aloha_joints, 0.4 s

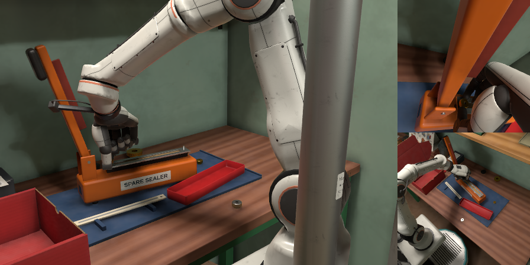R joints -21 11 111 -62 53 74, 633 105 97, 3 -2 -100, 81 -59 3, 8, tips 24 45 155, 25 87 157, 9 61 105, -14 57 93, -30 56 85. Torso joints 459. Camera -309 541 507, 75 -59 -30, -62 -78 -1
[-0.367, 0.200, 1.930, -1.081, 0.927, 1.295, 0.06, 0.024, 0.045, 0.155, 0.025, 0.087, 0.157, 0.009, 0.061, 0.105, -0.014, 0.057, 0.093, -0.030, 0.056, 0.085, 0.459]

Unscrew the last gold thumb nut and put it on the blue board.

[-0.366, 0.201, 1.930, -1.081, 0.926, 1.294, 0.00, 0.026, 0.060, 0.148, 0.028, 0.072, 0.150, 0.009, 0.061, 0.100, -0.014, 0.057, 0.089, -0.030, 0.056, 0.081, 0.459]
